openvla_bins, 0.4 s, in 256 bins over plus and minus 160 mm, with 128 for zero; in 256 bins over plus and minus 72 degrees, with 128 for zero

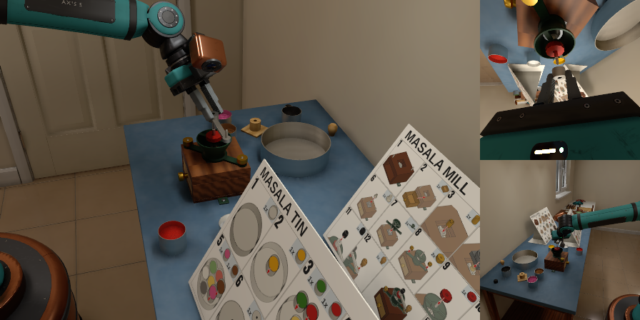R -62 -109 1091, 50 86 10, 64 -45 63, 22. Camera 747, 1 -81 -58

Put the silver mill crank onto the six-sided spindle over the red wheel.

128 134 132 128 127 129 1
